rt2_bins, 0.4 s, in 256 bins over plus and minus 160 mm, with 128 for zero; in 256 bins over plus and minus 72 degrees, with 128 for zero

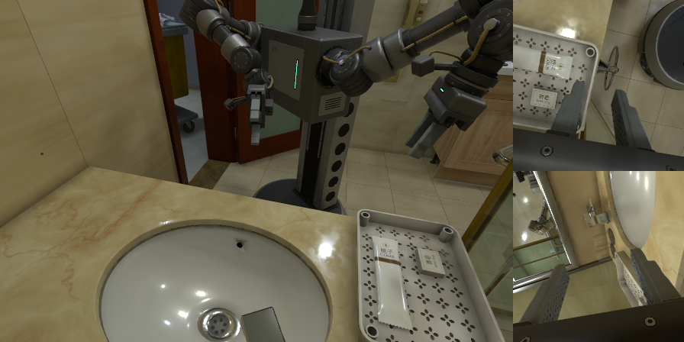R 410 291 165, 51 83 -24, -13 -20 -97, 66. L 220 586 212, 20 -20 -96, -71 -71 0, 30. Camera 705 837 467, -40 -72 -57, -88 48 0

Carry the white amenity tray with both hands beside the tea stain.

0 128 128 97 128 128 128 102 128 128 97 128 128 128 185
